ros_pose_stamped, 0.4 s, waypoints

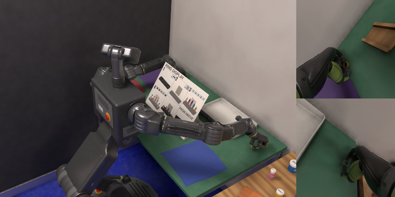R 644 -441 5, -2 -12 -99, 97 -26 2, 8, tips 17 31 106, 18 64 108, 6 44 67, -10 42 60, -22 41 54. L 684 346 5, 3 14 -99, -98 20 -1, 9, tips 18 -30 106, 18 -64 107, 6 -44 68, -10 -42 60, -21 -40 54. Base. Camera -609 -1267 1347, 43 68 -59, 85 -53 1
right_pose: {position: {x: 0.6442, y: -0.4405, z: 0.0048}, orientation: {x: 0.793, y: 0.606, z: -0.043, w: 0.044}}
right_gripper: {position: 0.0080}
right_thumb: {thumb_x: 0.0171, thumb_y: 0.0309, thumb_z: 0.1063}
right_index: {index_x: 0.0176, index_y: 0.0642, index_z: 0.1076}
right_middle: {middle_x: 0.0060, middle_y: 0.0436, middle_z: 0.0672}
right_ring: {ring_x: -0.0099, ring_y: 0.0416, ring_z: 0.0600}
right_little: {little_x: -0.0218, little_y: 0.0405, little_z: 0.0542}
left_pose: {position: {x: 0.6838, y: 0.3457, z: 0.0047}, orientation: {x: -0.632, y: 0.772, z: 0.042, w: 0.057}}
left_gripper: {position: 0.0087}
left_thumb: {thumb_x: 0.0178, thumb_y: -0.0302, thumb_z: 0.1061}
left_index: {index_x: 0.0178, index_y: -0.0642, index_z: 0.1075}
left_middle: {middle_x: 0.0064, middle_y: -0.0436, middle_z: 0.0676}
left_ring: {ring_x: -0.0101, ring_y: -0.0418, ring_z: 0.0598}
left_little: {little_x: -0.0212, little_y: -0.0403, little_z: 0.0543}
base: {forward: 0.0000, left: 0.0000, turn_left: 0.000}

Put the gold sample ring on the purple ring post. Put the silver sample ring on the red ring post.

right_pose: {position: {x: 0.6442, y: -0.4394, z: 0.0186}, orientation: {x: 0.793, y: 0.606, z: -0.043, w: 0.043}}
right_gripper: {position: 0.0052}
right_thumb: {thumb_x: 0.0172, thumb_y: 0.0331, thumb_z: 0.1056}
right_index: {index_x: 0.0181, index_y: 0.0616, index_z: 0.1065}
right_middle: {middle_x: 0.0060, middle_y: 0.0436, middle_z: 0.0673}
right_ring: {ring_x: -0.0099, ring_y: 0.0417, ring_z: 0.0601}
right_little: {little_x: -0.0216, little_y: 0.0405, little_z: 0.0538}
left_pose: {position: {x: 0.6838, y: 0.3452, z: 0.0189}, orientation: {x: -0.632, y: 0.772, z: 0.041, w: 0.056}}
left_gripper: {position: 0.0065}
left_thumb: {thumb_x: 0.0178, thumb_y: -0.0314, thumb_z: 0.1056}
left_index: {index_x: 0.0181, index_y: -0.0621, index_z: 0.1068}
left_middle: {middle_x: 0.0064, middle_y: -0.0437, middle_z: 0.0671}
left_ring: {ring_x: -0.0101, ring_y: -0.0418, ring_z: 0.0602}
left_little: {little_x: -0.0208, little_y: -0.0403, little_z: 0.0544}
